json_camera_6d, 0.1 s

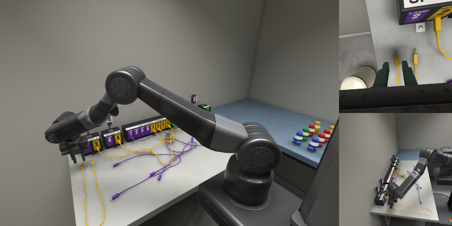R -438 225 817, -8 83 55, 87 -22 45, 27. Base. Camera 585, -2 -91 -40
{"arm": {"position": [-0.438, 0.225, 0.817], "rotation": [-0.489, -0.517, 0.702, 0.869, -0.215, 0.446], "gripper": 0.027}, "base": [0.000, 0.000, 0.000]}

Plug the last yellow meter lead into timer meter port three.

{"arm": {"position": [-0.438, 0.227, 0.818], "rotation": [-0.491, -0.517, 0.701, 0.868, -0.215, 0.449], "gripper": 0.027}, "base": [0.000, 0.000, 0.000]}
